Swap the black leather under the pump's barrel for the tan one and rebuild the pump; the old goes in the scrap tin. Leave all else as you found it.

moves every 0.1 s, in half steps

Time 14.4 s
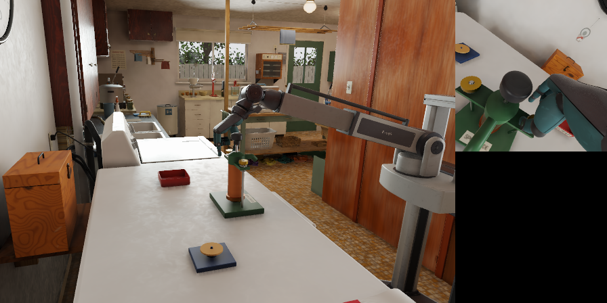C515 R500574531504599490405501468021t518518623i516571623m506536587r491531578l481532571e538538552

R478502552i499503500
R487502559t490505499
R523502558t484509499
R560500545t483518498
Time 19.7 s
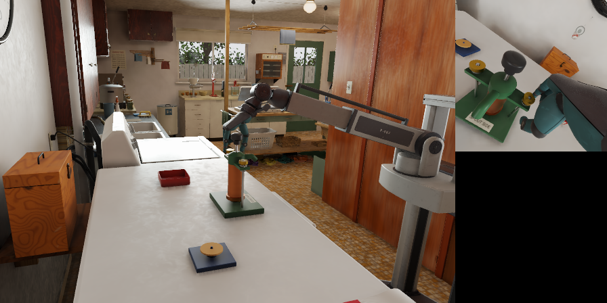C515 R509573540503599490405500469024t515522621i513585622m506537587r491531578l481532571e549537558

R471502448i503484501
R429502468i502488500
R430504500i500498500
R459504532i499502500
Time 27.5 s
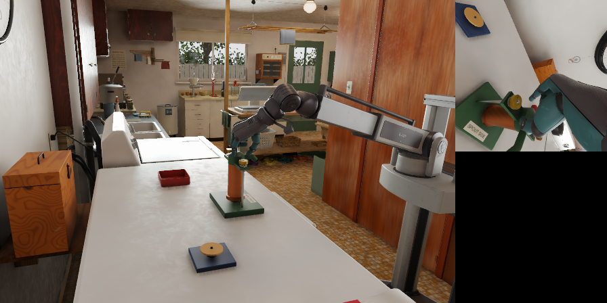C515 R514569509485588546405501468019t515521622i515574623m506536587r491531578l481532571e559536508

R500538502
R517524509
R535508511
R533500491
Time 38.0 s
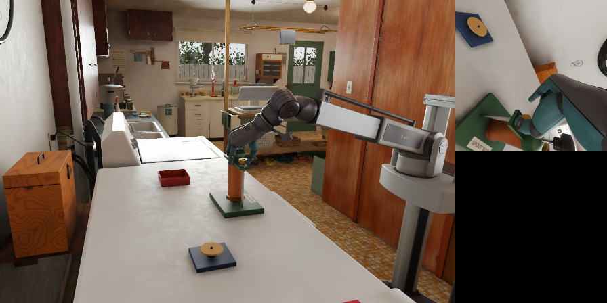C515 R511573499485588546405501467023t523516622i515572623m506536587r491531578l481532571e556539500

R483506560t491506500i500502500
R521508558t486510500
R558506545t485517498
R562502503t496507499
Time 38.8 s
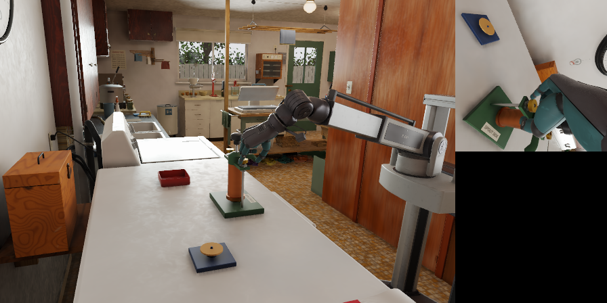C515 R521573501484588546405500467021t515521622i515577623m506536587r491531578l481532571e566540503

R431502466i502488499
R430504500i500498500
R459504532i499502500
R476502550
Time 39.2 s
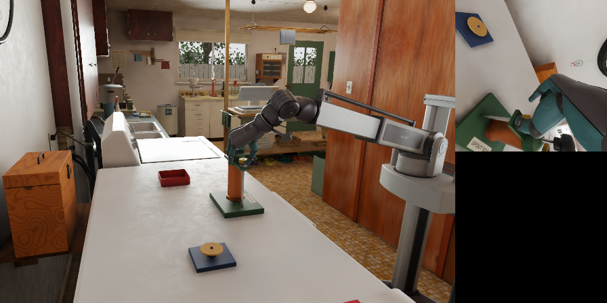C515 R511572500485588545405501467022t526518622i515573623m506536587r491531578l481532571e556539500

R485504560t491505500
R521506560t486505501i500501500
R557506551t483511500
R561504507t491508499
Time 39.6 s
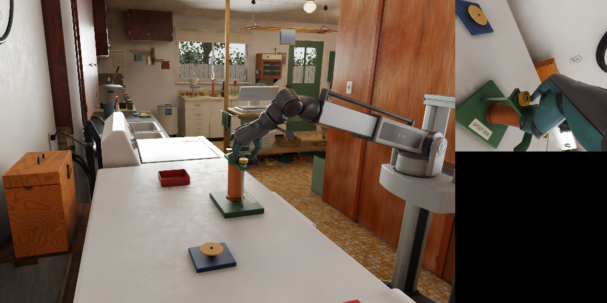C515 R517573510485588545405500468019t515521622i515573623m506537587r491531578l481532571e561540510

R537502469t498501499
R520502450t500499500
R511502443i502490501
R471502450i503486501
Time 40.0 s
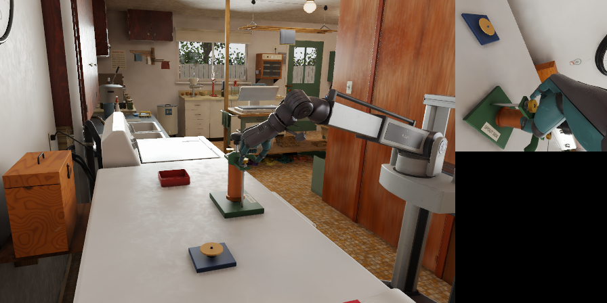C515 R521573502484588546405500468022t514521622i515580623m506536587r491531578l481532571e566540503

R429504466t501500500i501488500
R430504500t501500500i500498500
R461502532i500502500
R478500550
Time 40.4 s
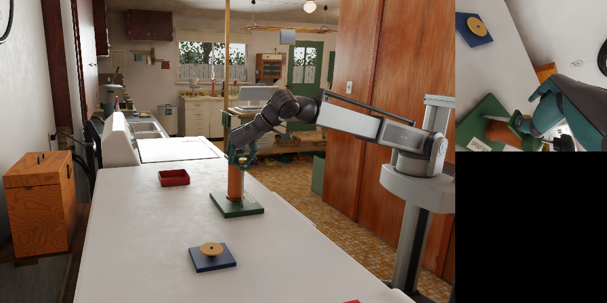C515 R511573499485588546405501467021t523518622i515572623m506536587r491531578l481532571e556539500

R477504558t491504500i500502500
R480508546t486505500
Rt484515499
R494504503t491513497
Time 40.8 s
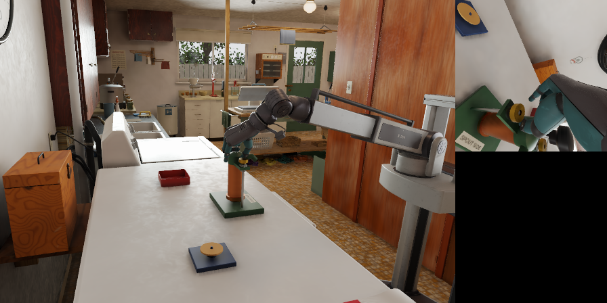C515 R507573508485588545405501468019t514521622i516573623m506536587r491531578l481532571e553540507

Rt497504499
Rt501499500
Rt504497501
hold
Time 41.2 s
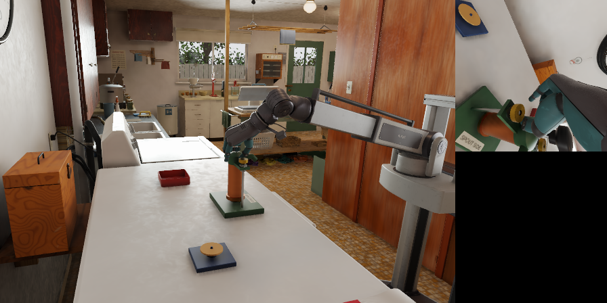C515 R508573507484588546406500467018t514522622i516573623m506536587r491531578l481532571e554540507

R498502500
Rt502499500
Rt502499500
Rt502499500
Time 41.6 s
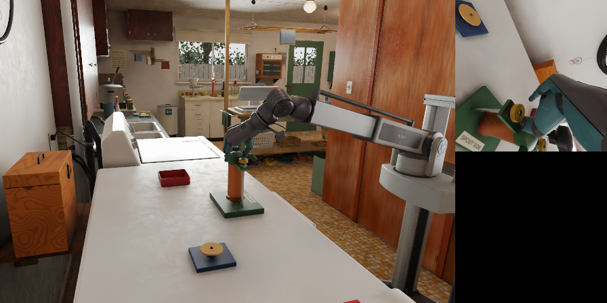C515 R508573507484588546406500467019t514521622i516573623m506536587r491531578l481532571e554540507

hold
hold
Rt502500500
R498492500
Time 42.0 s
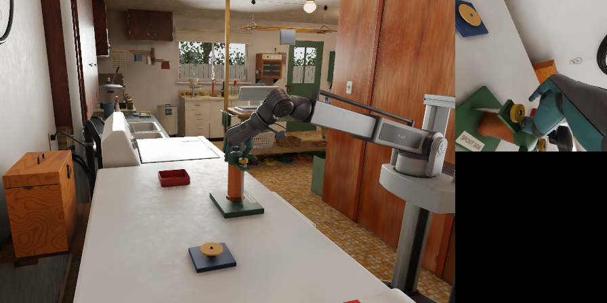C515 R508573507484588546406500467020t514520622i516573623m506536587r491531578l481532571e554540507

R498474500498498498500
R502466500492494495500t502500501
R508472501483490491500t501501500
R514482501475486488500t499501500
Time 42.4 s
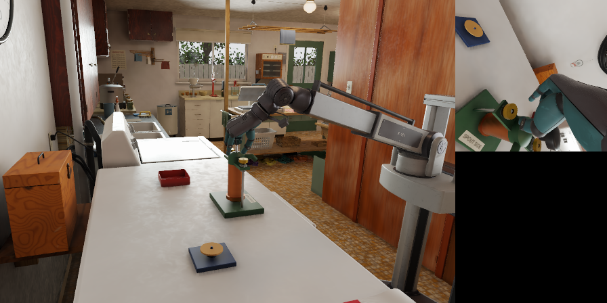C515 R510566507486592537408501462019t516521622i516573623m506536587r491531578l481532571e554533510

R516488499471482487500
R516492497471480485500t499500500
R516494499471480485500
R514496499473482486500
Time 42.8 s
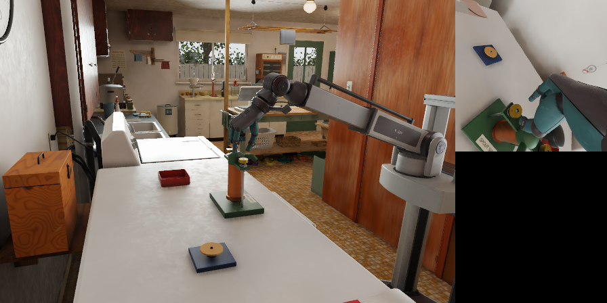C515 R514564505492598516414501449019t515521622i516573623m506536587r491531578l481532571e553529521

R510500501477486488500
R504504500485492491500
hold
hold
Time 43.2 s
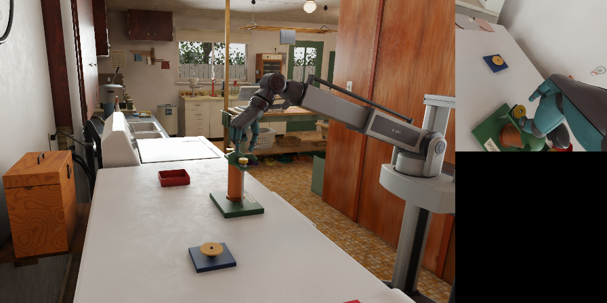C515 R515564504496600507417500444019t515521622i516573623m506536587r491531578l481532571e552529527

hold
hold
hold
R496502502
hold
R496504502
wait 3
Rt500497501i500505500m500502504
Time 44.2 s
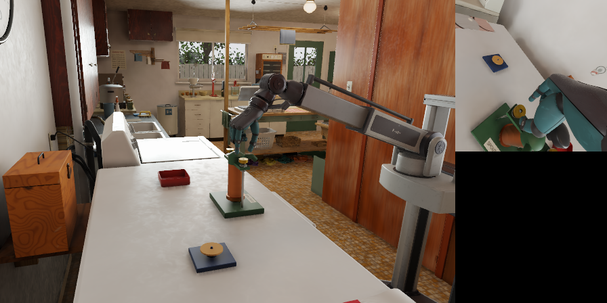C515 R515565505496600507417500444019t515521622i516573623m506536587r491531578l481532571e552529527

Rt500487502i501515500m499512519
Rt500477501i504523498m498534533
Rt500474499i505524496m499556531
Rt500480498i503517496m501551518
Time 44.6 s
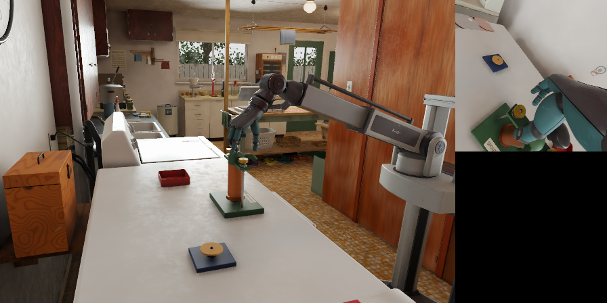C515 R515565505496600507417500444076t515497623i520598621m505578622r491531578l481532571e552529527

Ri505509498m501537504
Rm501518499
hold
Rt500501500i501499501m500498500
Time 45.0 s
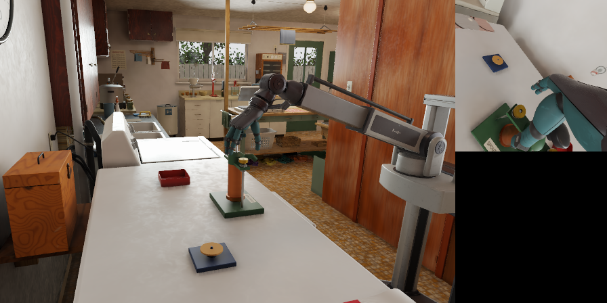C515 R515565505496600507417500444093t515490622i524604619m506604623r491531578l481532571e552529527

R498504502t500505500i500495502m500493500
R498508502t500509500i500492502m500490500
R496510500t500511500i500490503m500489500
R496510500t500511500i500490502m500489500
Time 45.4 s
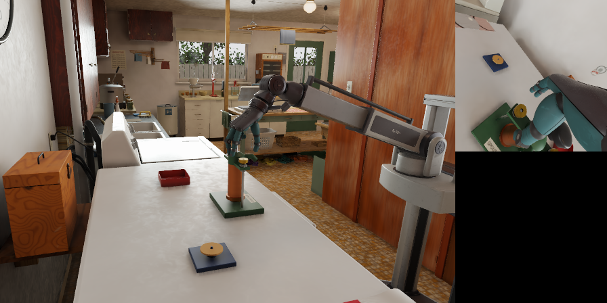C515 R515566505496600507417500444079t515500622i524594622m506593623r491531578l481532571e552530527

R496510500t500511500m500489500
R498510502t500511500i500493501m500489500
R498508502t500509500i500492501m501489500
R498508500t500507500i500490500m501495500
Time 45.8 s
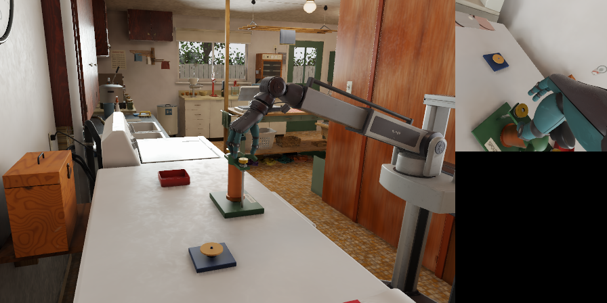C515 R515567505496600507417500444055t515512622i524585623m506579623r491531578l481532571e552531527

R496510500t500506500i500489500m500495500
R496510500t500506500i500492500m500496500
R498510502t500506500i500498500
R498510502t500496500i500499500m500499500
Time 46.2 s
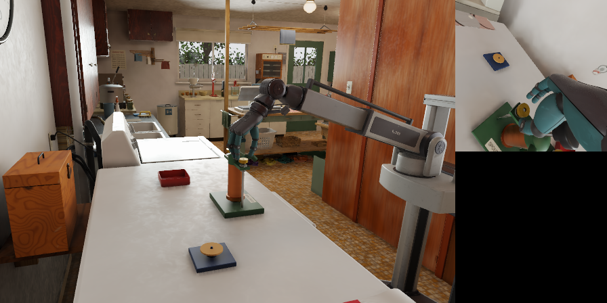C515 R515569505496600507417500444042t515519622i524576623m506575623r491531578l481532571e552532527

R498510500t500502499i500495499m500496499r500500498l501500499
R496510500t500497500i500498500m500499500r500500499l501500500
R498510500t500503500m500501500
R498510502t500501500i500501500m500501500
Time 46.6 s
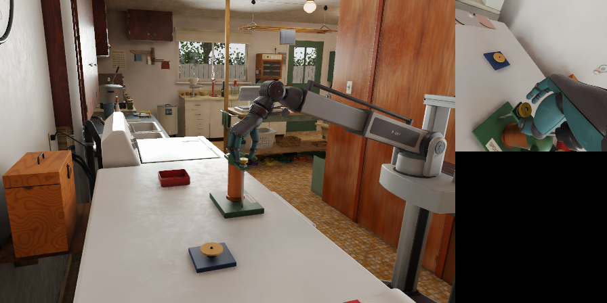C515 R515571504496600507417500444041t515518622i524574623m506574623r491531578l482532570e552534527

R498510502t500510498i499496499m500496499r500499498l501500499
R496510502t500502500i500501500m500501500r500501500l500500501
R496510500m500501500r500501500
R498508500r500500501
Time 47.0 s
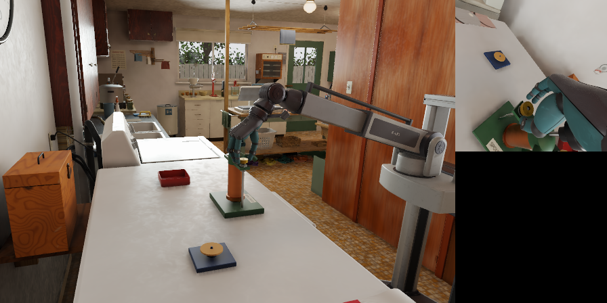C515 R515572504496600507417500444038t515521622i524574623m506574623r491532578l481532571e552535527

R498506500i500501500
Rt500502500i500499500m500499500
Rt500506500i500495500m500495500
Rt500509500i500491500m500492500
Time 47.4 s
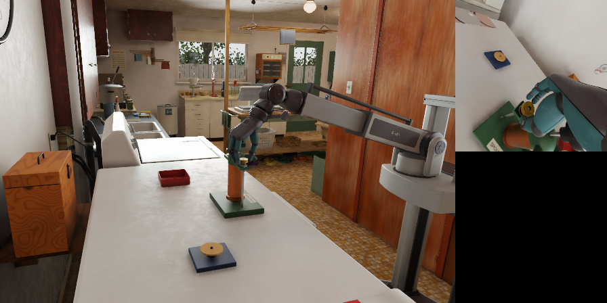C515 R515573504496600507417500444033t515524622i524572623m506571623r491531579l481532571e552536527

Ri500489500m500490500
Rt500499500i500495500m500496500
Ri500496499m500496500
Rt500508497m500498499r500500498l501500499
